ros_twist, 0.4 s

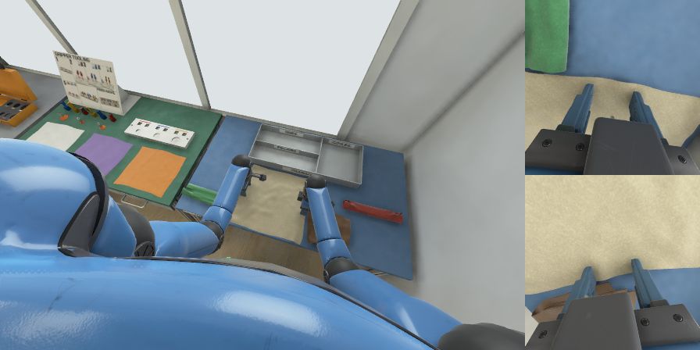R 485 -68 19, 0 -1 -100, 100 -3 0, 54. L 495 230 18, 0 0 -100, 100 -3 0, 54. Base. Camera 95 20 897, 49 15 -86, 29 -96 0

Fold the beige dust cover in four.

right_twist: {linear: {x: 0.001, y: 0.007, z: -0.006}, angular: {x: 0.00, y: 0.00, z: 0.00}}
right_gripper: {position: 0.054}
left_twist: {linear: {x: 0.000, y: 0.002, z: -0.006}, angular: {x: 0.00, y: 0.00, z: 0.00}}
left_gripper: {position: 0.054}
cmd_vel: {linear: {x: 0.000, y: 0.000}, angular: {z: 0.000}}
